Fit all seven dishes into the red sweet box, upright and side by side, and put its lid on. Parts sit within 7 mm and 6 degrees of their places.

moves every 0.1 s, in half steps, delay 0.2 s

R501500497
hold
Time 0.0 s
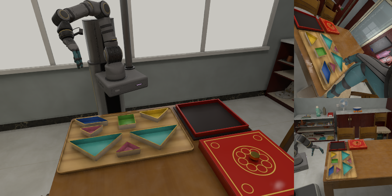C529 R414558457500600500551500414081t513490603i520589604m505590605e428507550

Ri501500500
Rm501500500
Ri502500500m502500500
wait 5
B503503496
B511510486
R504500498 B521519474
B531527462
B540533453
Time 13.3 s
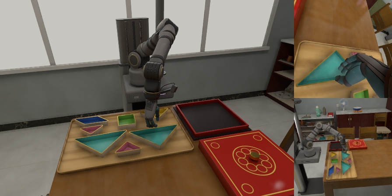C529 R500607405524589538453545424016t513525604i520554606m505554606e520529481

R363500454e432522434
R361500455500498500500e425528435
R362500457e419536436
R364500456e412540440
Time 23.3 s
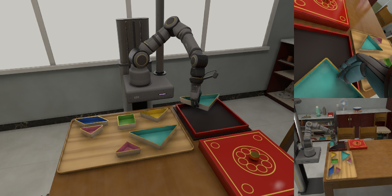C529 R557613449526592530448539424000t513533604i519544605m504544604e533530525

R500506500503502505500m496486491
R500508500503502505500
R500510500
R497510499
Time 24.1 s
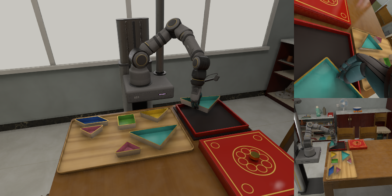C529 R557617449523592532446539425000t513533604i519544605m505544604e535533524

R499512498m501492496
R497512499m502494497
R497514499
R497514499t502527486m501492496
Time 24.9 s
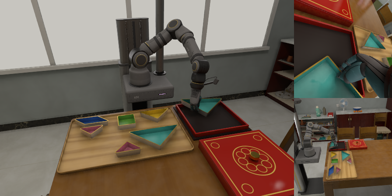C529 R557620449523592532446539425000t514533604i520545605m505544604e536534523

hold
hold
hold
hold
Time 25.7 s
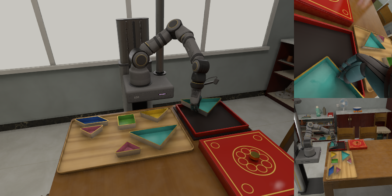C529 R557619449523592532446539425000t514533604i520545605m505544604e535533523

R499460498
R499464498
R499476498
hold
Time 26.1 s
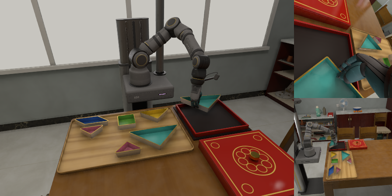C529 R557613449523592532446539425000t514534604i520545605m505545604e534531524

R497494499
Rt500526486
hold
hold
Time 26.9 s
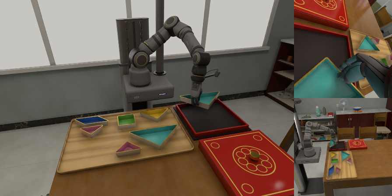C529 R557612449522593530449538423000t513534604i520545605m505545605e532530526

hold
hold
hold
hold
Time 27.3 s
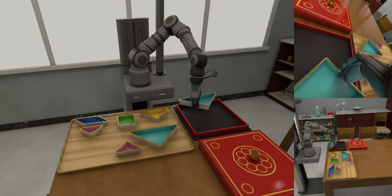C529 R557614449521594527455534418000t512534604i520545605m505545605e532529527

hold
R499498498502502499500
R499500498505506502500
R502504499506508503500
R502506499507510505500
R502506499506510503500
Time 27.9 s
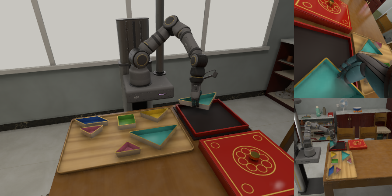C529 R557614449521593528452535419000t512534604i520545605m505545605e533530526

R499508498
R499510498
R497512499
R497512499
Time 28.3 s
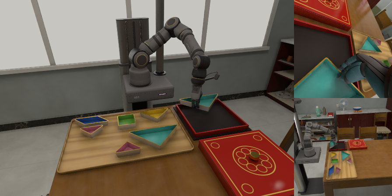C529 R557615449521593530448536422000t512534604i520545605m505545605e534531525

R497512499
R499512498
R499514498
R499514498
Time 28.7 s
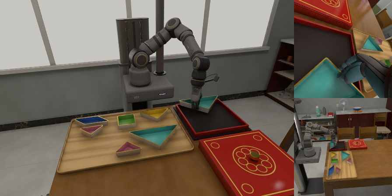C529 R557618449521593530448536423000t512534604i520545605m505545605e535532525

R499512498
R499512498
R499512498
R497510499
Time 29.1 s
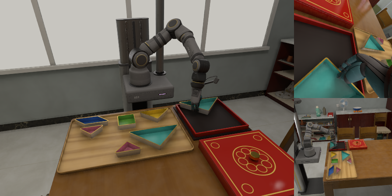C529 R557620449521593530448536423000t512534604i520545605m505545605e536533524

hold
hold
hold
R500500500500500500500t501520491i498490496m500492496
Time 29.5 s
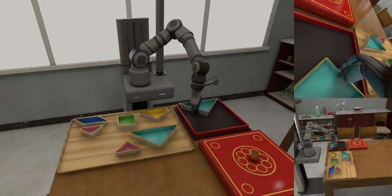C529 R557622449521593530448536423000t512534604i520545605m505545605e536534524

Rt500507498i499497499m500497499
Rt500499500i500501500m500501500
Ri500502500
Rt500499499i500502500m500502500
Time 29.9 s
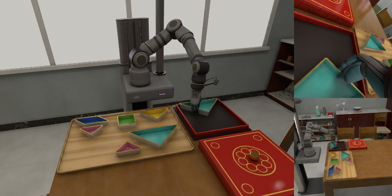C529 R557622449521593529448536422000t513532604i520545605m505545605e536534524

Rt500499499i500503500m500503500
Rt500495500i500506500m500506500
Rt500494500i500506500m500506500
hold
hold
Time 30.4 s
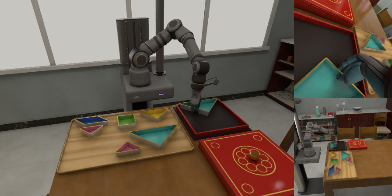C529 R557622449521593530448536423007t513529604i520549605m505549605e536534524

Rt500500501m500501501
Rt500500501
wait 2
R497478499500498500500e496496509
R495456496500494500500e489486510
R488438486500482500500
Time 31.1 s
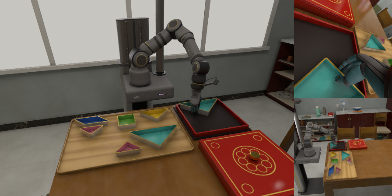C529 R557622449521593530448536423016t512525605i520553605m505554606e536534524

R481434472500466500500
R469444458500456500500
R460458446502452499500
R457474444502450499500
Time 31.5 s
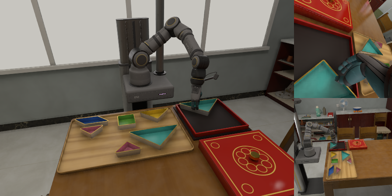C529 R556614448518593531455536418016t512525605i520554605m505554606e533530524

R454484443500450500500
R454490443500450500500
R455494445500450500500
R458496445500450500500
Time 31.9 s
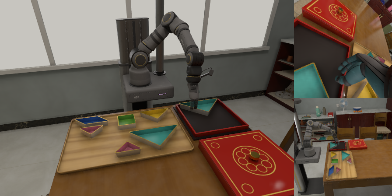C529 R549608439509593536480537409016t512525605i520554605m505554606e528523516

R458498445500450500500
R458500445500450500500
R458500445500450500500e477498444
R457500448500450500500
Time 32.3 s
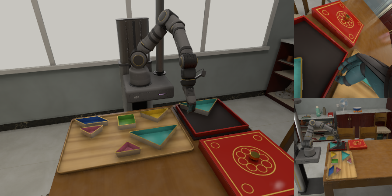C529 R542608430498593537507537407016t512525605i520554605m505554606e523520506

R457498448500450500500
R457498448500450500500
R456500446500450500500
R456502446500450500500
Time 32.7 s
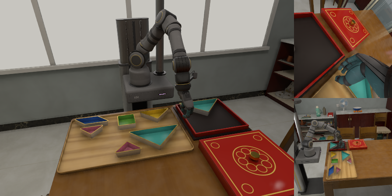C529 R534608420486593534536537414016t512525605i520554605m505554606e518520494

R455502445500450500500
R454504443501450502500
R451506440500450500500
R450510438500454500500
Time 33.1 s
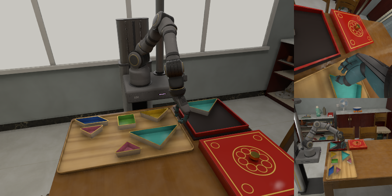C529 R527608412477593530556538426016t512525605i520554605m505554606e515522486

R449516441500458500500
R458522450500472500500
R469528462
R482522478
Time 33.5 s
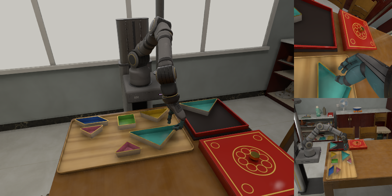C529 R519609402469592523574538444016t512525605i520554605m505554606e511527476

hold
hold
hold
hold
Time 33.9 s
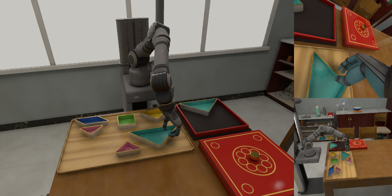C529 R515613397468592521577538449016t512525605i520554605m505554606e509531470

hold
hold
R500498500
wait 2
R498512501e508508498
R499526503500498500500
R499540503
R498542501t500504500i500498500m500497500
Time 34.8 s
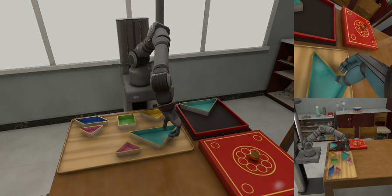C529 R515614397468592521577538449016t512525605i520554605m505554606e510532470

R498538501t500506500i500495500m500494500
R498530501t500506500
R498520501t500505500i500495500m500494500
Rt500505500i500495500m500494500
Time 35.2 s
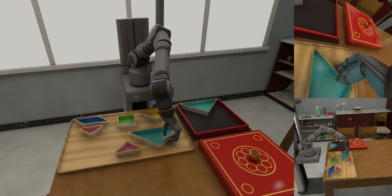C529 R515620397468592521577538449011t512528605i520552605m505551606e510534469

Rt500506500i500495500m500494500
Rt500501499i500494500m500500499
Rt501513495i499496498m500495497
Rt503524489i497492495m499490494
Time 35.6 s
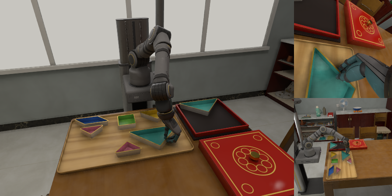C529 R515622397468592521577538449002t512531606i520546606m505545606e510534468

Rt504532483i496488493m499486492
Rt504530484
hold
hold
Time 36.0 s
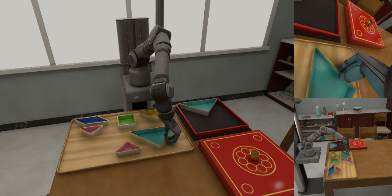C529 R515623397468592521577538449000t512533604i519545605m504545605e510535468

R500478500t504529485
R500456500500502500500
R508434503500512500500
R517424507503524501500
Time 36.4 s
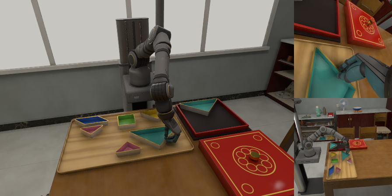C529 R515622397468592521577538449000t512533604i519545605m504545605e510534468

R534430514503536501500
R551444520501544502500
R560464525500546500500
R566476526500548500500e541492544
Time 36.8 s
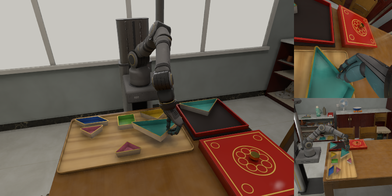C529 R518611398471592524571538441000t512533604i519545605m504545605e511530473

R564486527500548500500
R566490526501546502500
R564494527501546502500
R561496527501546502500
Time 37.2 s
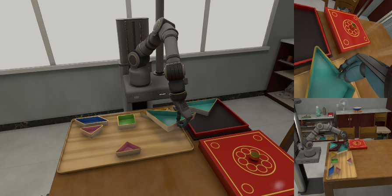C529 R530606403479592532550538422000t512533604i519545605m504545605e519527482

R561498527500548500500
R560498525500548500500
R560498525500548500500
R559498526502548499500
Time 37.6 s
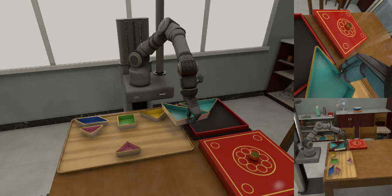C529 R541606408488592537528538412000t512533604i519545605m504545605e525529487

R560498527502548499500
R560498527500548500500e536526531
R562498528500546500500e536530531
R562498528500546500500
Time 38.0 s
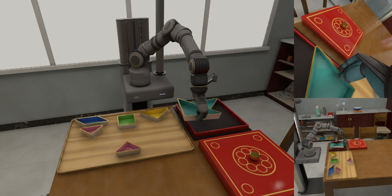C529 R550606412497592539506539408000t512533604i519545605m504545605e529531491

R564498527502546499500
R565500529502548499500
R568504530502548499500
R570506534500548500500
